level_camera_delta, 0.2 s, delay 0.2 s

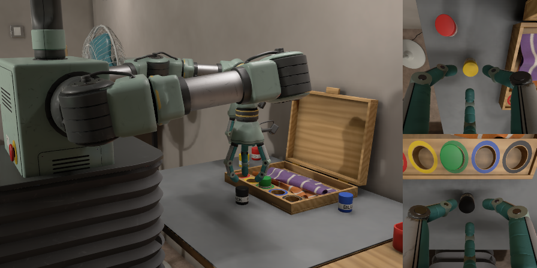R 115 370 1136, 0 100 0, 0 0 -100, 50, tips 0 -33 146, 29 17 147, -29 16 146. L 140 364 1479, 9 100 4, 86 -6 -50, 50, tips 0 33 146, 28 -17 146, -29 -17 146. Base. Camera 451, 0 22 98, 100 1 0

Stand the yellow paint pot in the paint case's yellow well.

R489538503500500500500t500500500i499500500m500500500 L500500500500500500499t500500500i500500500m500500500 B500500500
